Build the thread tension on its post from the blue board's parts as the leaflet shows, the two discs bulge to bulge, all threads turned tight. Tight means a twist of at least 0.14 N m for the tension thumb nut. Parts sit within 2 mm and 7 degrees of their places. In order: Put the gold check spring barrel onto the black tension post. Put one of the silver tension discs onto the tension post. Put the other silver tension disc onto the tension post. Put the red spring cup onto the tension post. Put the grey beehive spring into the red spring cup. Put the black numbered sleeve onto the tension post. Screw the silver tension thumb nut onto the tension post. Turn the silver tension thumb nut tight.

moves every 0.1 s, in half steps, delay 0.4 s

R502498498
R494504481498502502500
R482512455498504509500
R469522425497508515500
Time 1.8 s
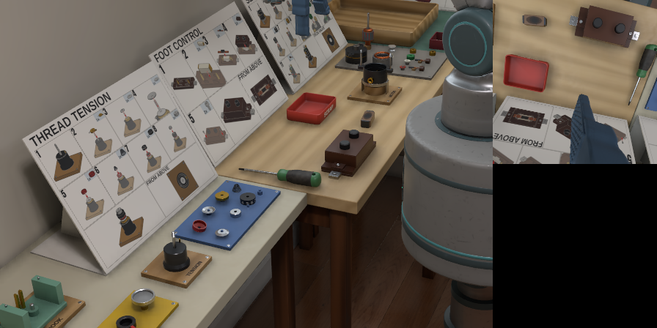C529 R525663703500600500449500414090e574544642

R461528406496512519500
R464528410496516519500
R469524427496514517500
R475518442497514515500
R476518448497512513500
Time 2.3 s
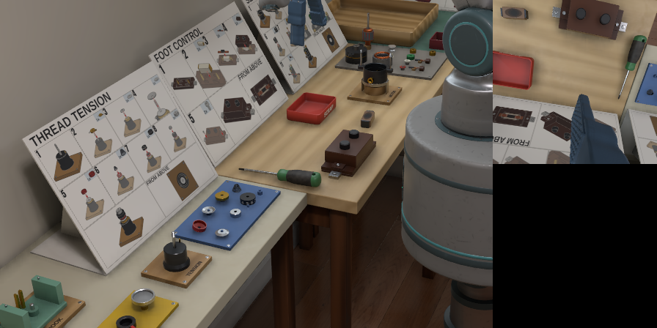C529 R519668690492600498444494417090e574542637

R478516446499512513500
R478518446498514511500
R478518447500514510500
R477518450500514510500
R477516450500514510500
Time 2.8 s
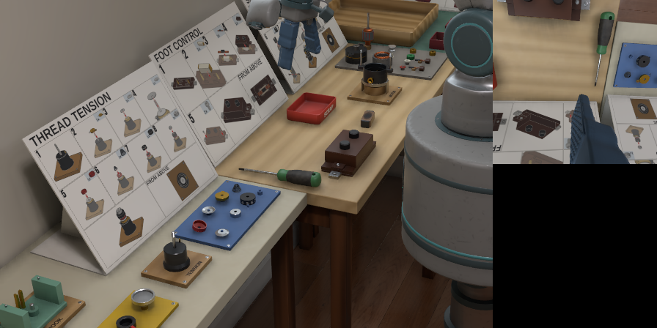C529 R512674674479598498436485425090e574540632

R478518447502512510500
R478520447504512507500
R478520447504512507500
R477518452504512507500
R479518451508510507460
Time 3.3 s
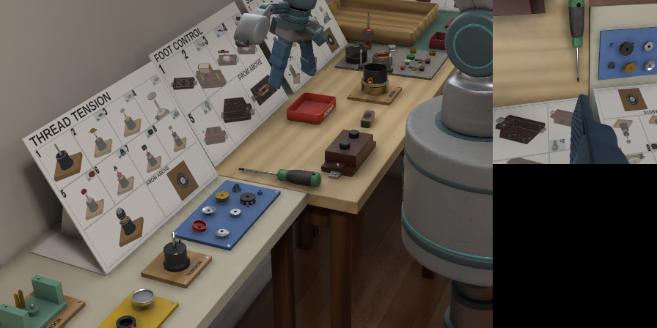C529 R505680661471596502428480433090e571540628

R480518457510508506460
R481514461508506507460
R482510465507506505460
R482512463507506503474
R480518457507506503500
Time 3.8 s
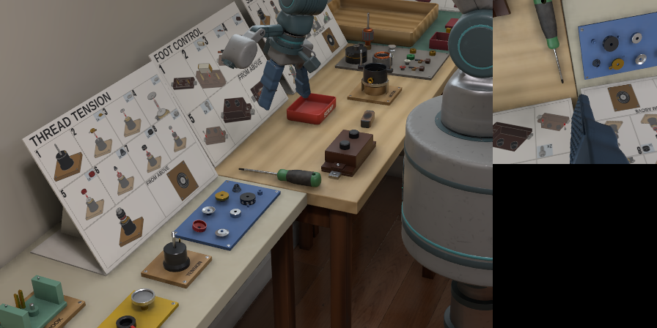C529 R500686648467594511423480440084e564542622

R477520454504508501500
R477522452504508501500
R476522454507506503500
R476524456509506502500
R474524459509506504500
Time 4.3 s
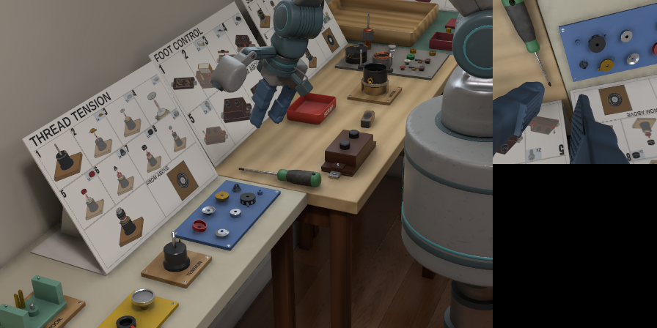C529 R494691638465592518420481444035e556545616

R474526459511504504500
R469536452513506503500
R458552440517508504500
R454560442518508506500
R459558456515508505500
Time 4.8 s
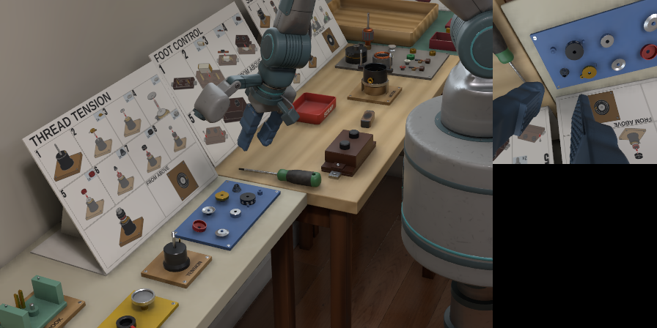C529 R487698627465589528417484447035e545551607

R474538477509506504500
R490516492
hold
hold
hold
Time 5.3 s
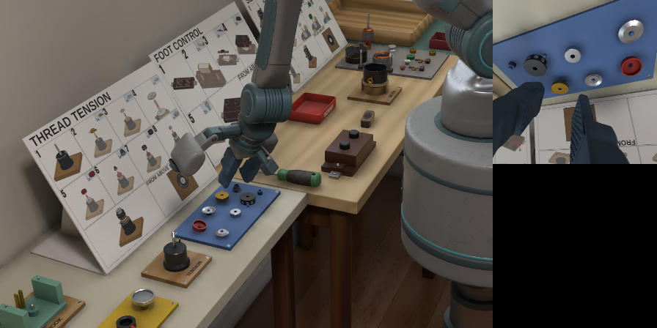C529 R477712615465584542413489451035e528567592

hold
hold
R504494501
hold
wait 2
R493506522
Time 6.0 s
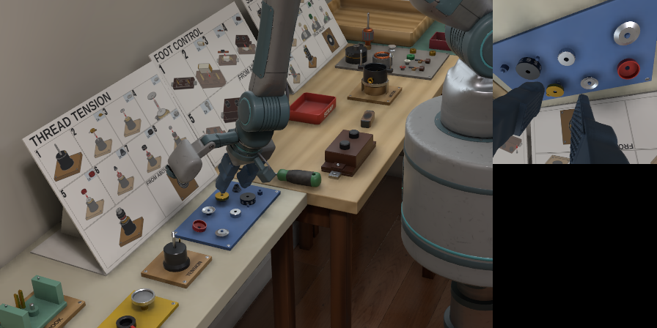C529 R476712615465583542414488451035e528567592

R481514545
R475526561
R475530563500498500500
R481532551
R485528536
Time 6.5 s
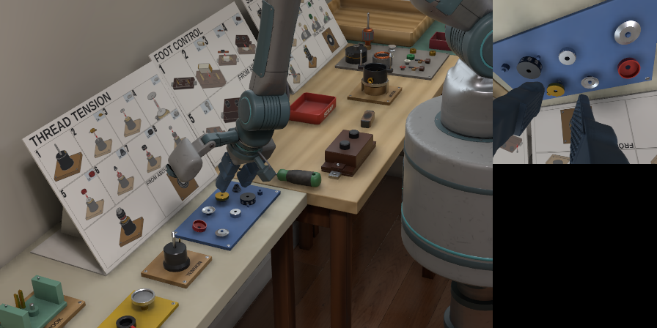C529 R475713617465583542414488451035e527569595

R494518518
hold
hold
R504496499
hold
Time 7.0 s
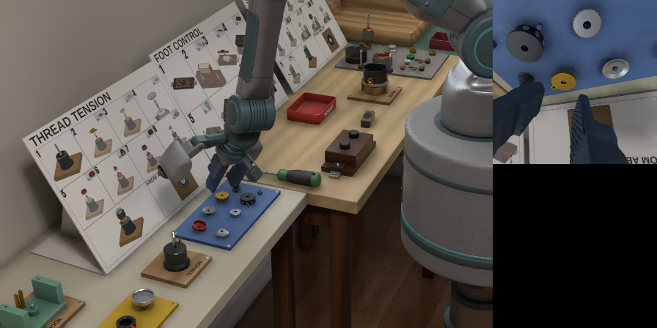C529 R470721630465584542414488451035e520576604

hold
R502508502
R502516502498498500500
R502518502
R504514501
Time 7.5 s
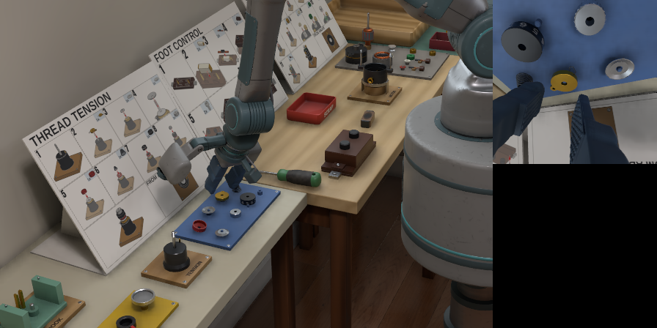C529 R470722630464584542414488450035e520576603

hold
R504502501
hold
hold
R502498502
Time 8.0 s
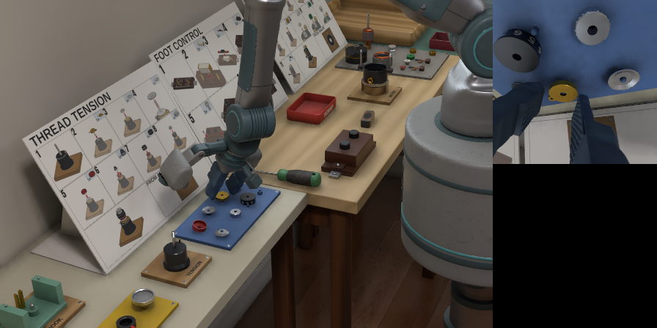C529 R470726630464584541414488450035e518579604

R502498502500500502488
hold
hold
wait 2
R502498500500500500494
R502492500
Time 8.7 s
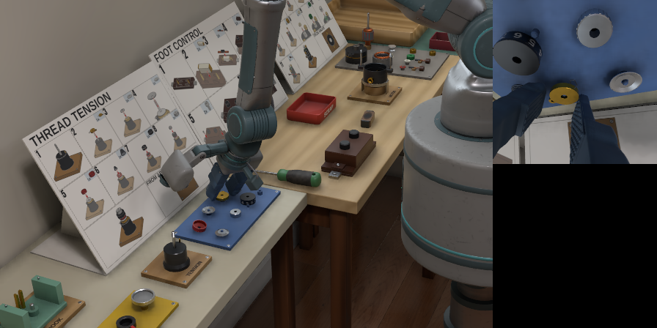C529 R470726631463584541415487450028e518580604

R502482500
R500468492500502500500
R495460477500506500500
R485456452500510500500
R476456429500516500500
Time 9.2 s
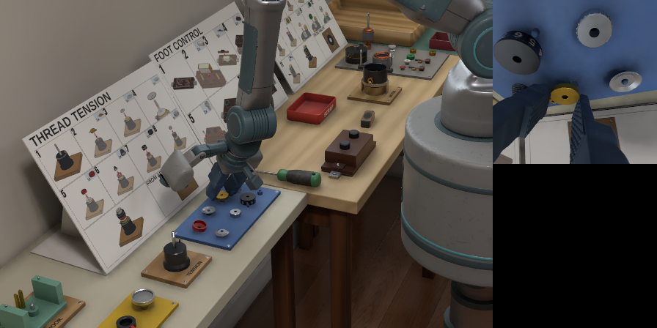C529 R470725631463584541415487450028e519578604

R471458416500520500500
R470460410500522500500
R471464408500524500500
R471466406500524500500
R471468404498524500500
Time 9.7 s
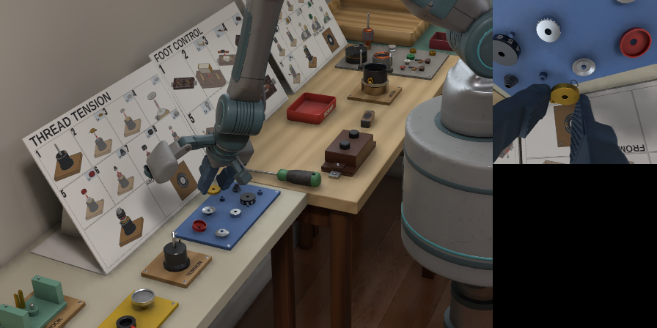C529 R465715617468583545409488459028e523573593

R471470404498524500500
R471474408498522500500
R472480412500518500500
R475488424500514500500
R481498443500510502500
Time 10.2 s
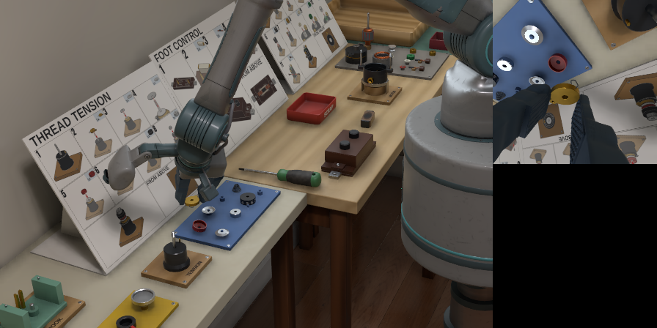C529 R456706592479584551403488480028e525576578

R488504466
R497500486498502502500
R502498498498500500500
hold
hold
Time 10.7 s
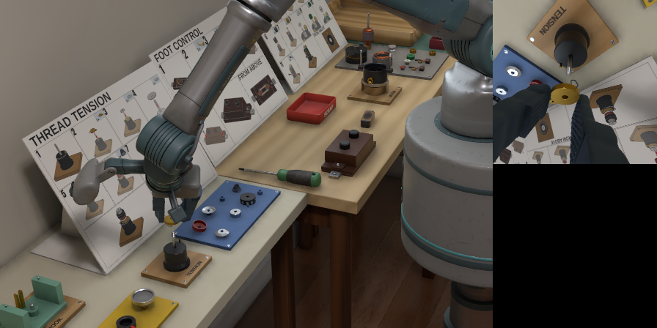C529 R450705575485583553401488492028e523584568

R504508501
R509518502500498500500
R507518503
R504510501
R502506502
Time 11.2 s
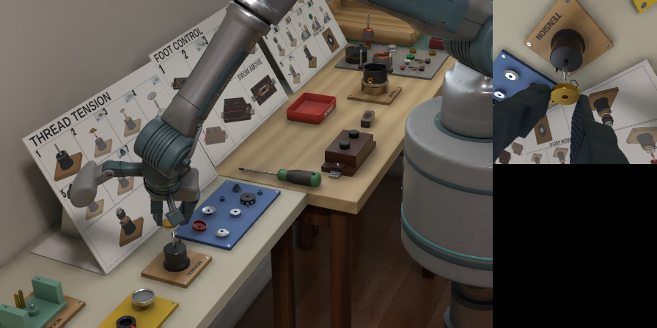C529 R450706574485584553401488492028e523585568

R502506502
hold
hold
hold
hold
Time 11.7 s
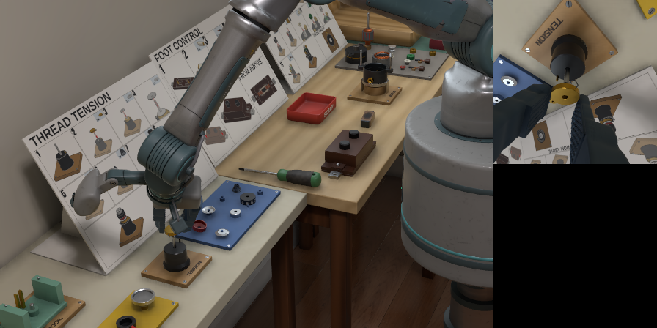C529 R450710575485584553401488491028e522587568

hold
R504506501
R504516501
R502520502
R502518500
R502518502
R502518502
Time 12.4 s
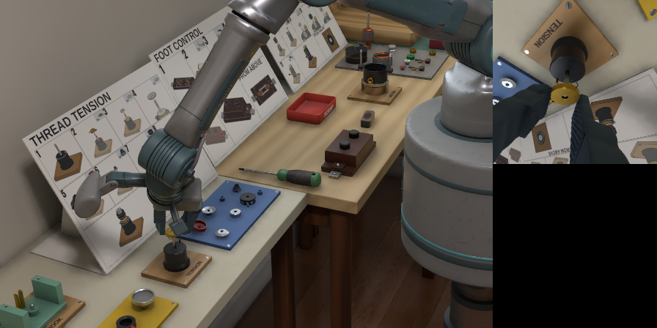C529 R451712575485584553401488491028e521588568

R502512502
R502504500500500502510
R502500502500500502507
hold
hold
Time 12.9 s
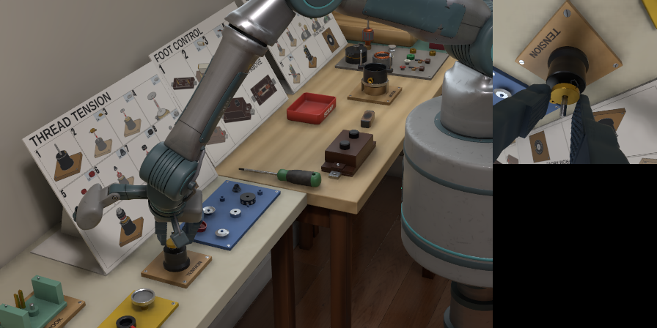C529 R450717575485584553401488491028e519592567

hold
R502496500
R500490500
R500468500
R502448502500498500500
R513452512503484503500
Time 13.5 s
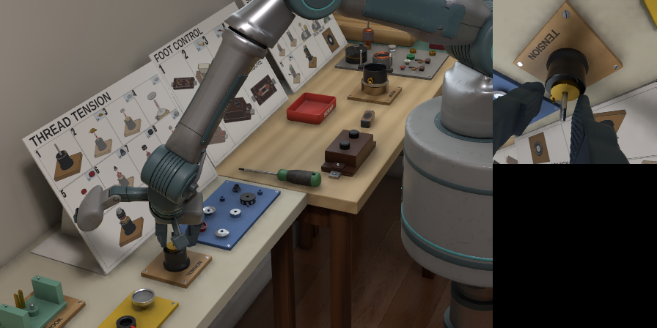C529 R450717575485583553401487491035e519592567

R523472520505470505500
R528490523506464507500
R523498521506462507500
R523502520506462507500
R521502520508462507500
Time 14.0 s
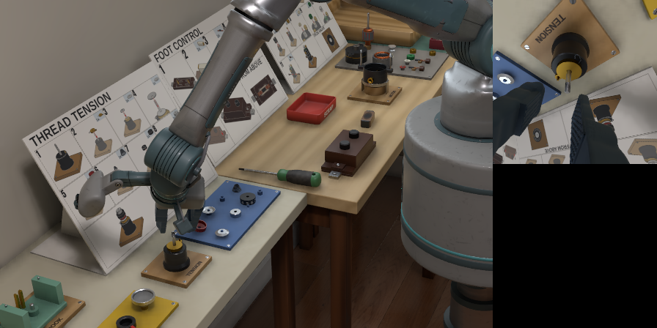C529 R452709577477582552403486480035e524583568

R520504518508462507500
R520506516506462507500
R520506516506464507500
R520506516506464509500
R518504515508462508500
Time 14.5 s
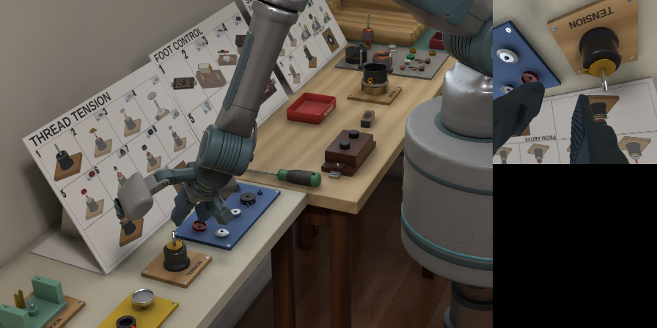C529 R457710582455577545417482447035e528575571

R518506515508460507500
R518506515506462507500
R520508514506462507495
R519508512506462507500
R519510510506462507500
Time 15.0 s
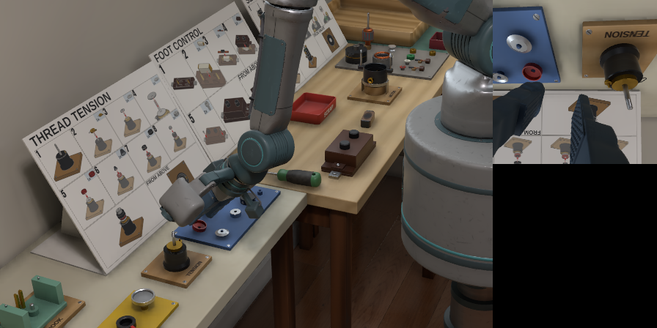C529 R462712585437571531441482421035e527574575

R519512512506462507500
R520514514506462509500
R521514514506462509500
R523518513506462507500
R521522514506464507500
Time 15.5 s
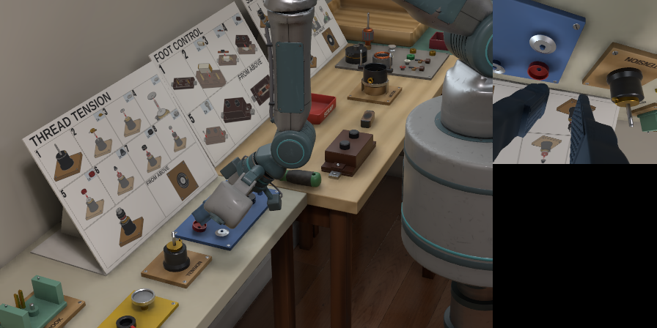C529 R466715588426566510472483405030e522577584

R519526512505470505500
R514518507503482503500
hold
hold
hold
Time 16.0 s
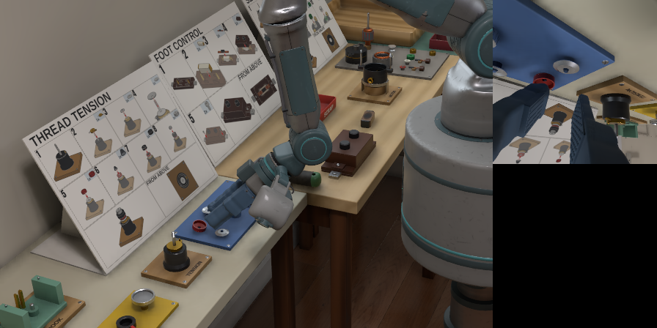C529 R471721592422562489505488401030e514586598

R502506500
R503516497
R503518497
R504514499
R502506502
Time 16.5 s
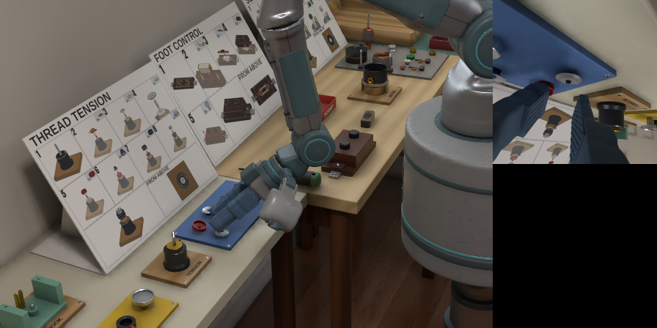C529 R472722592422561487508488401030e513588600

R503502503
hold
hold
R502498500500500500491
hold
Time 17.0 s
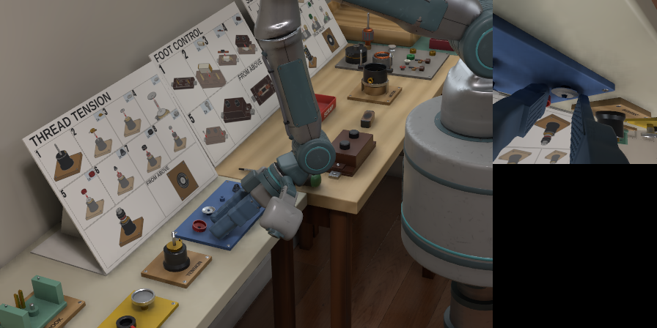C529 R472726591422561487508488401030e512592599

hold
hold
R504496501
R502486502500500500494
R502476500
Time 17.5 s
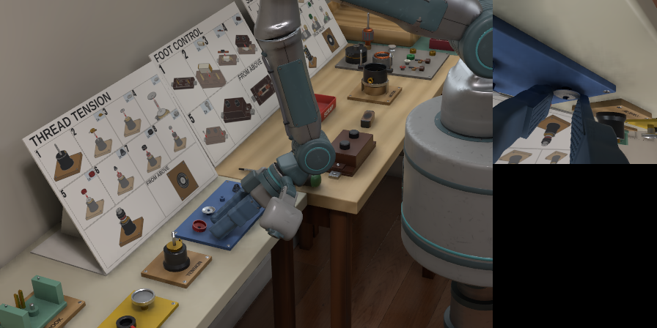C529 R472726591422561487507488401025e511592599

R496462491500496500500
R485454479500494502500
R469446464500490500500
R460446449500486500500
R452446441500482500500
R449450437500480500500
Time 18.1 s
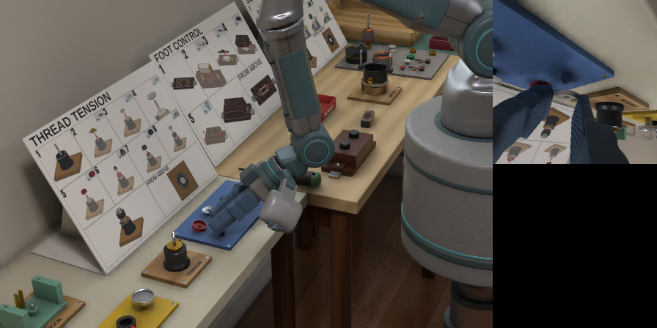C529 R470720589422561485510488401025e515585599

R450458439498482500500
R454468442498486500500
R465482454500490500500
R477494468500494500500
R488500484
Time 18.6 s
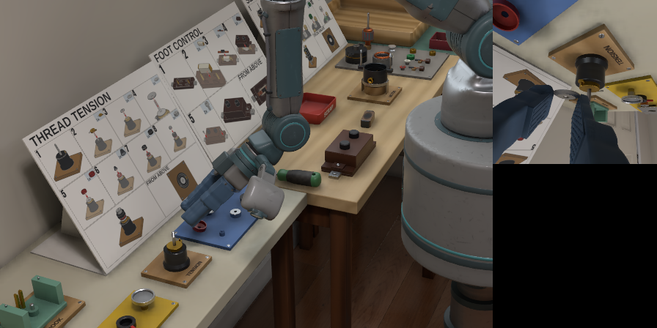C529 R458708575425561474524488404025e523574594

hold
hold
hold
hold
R502504498
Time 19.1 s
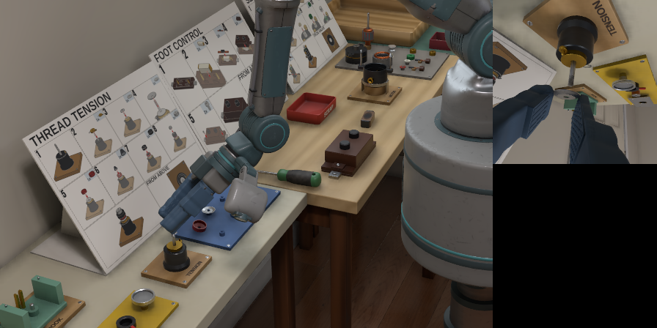C529 R452706567427561470528488405025e523574591

R501510496
R501512496
R502508500
R502506502
R502506502
hold
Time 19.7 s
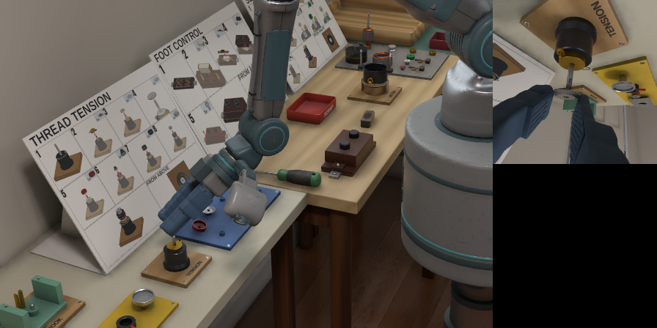C529 R451708567427561470528488405025e522576590

hold
hold
hold
R502506502
R502514502
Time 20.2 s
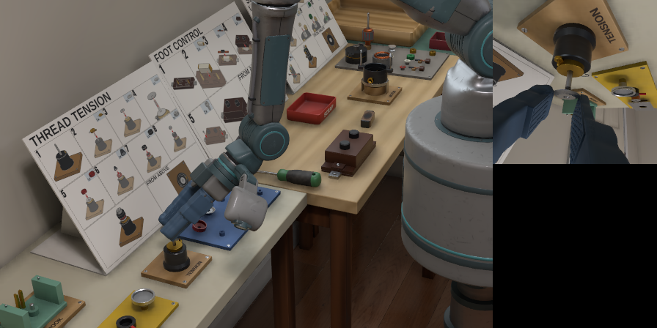C529 R451710567427561470528488405025e521577590

R502518500
R502516500
R502514500
R502512502500500500510
R502500502500500500505
hold
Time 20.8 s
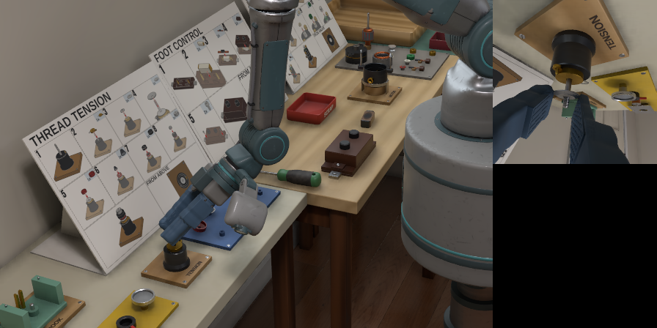C529 R451712567426561470528488405025e519580589

hold
hold
hold
R502492500
R504472499
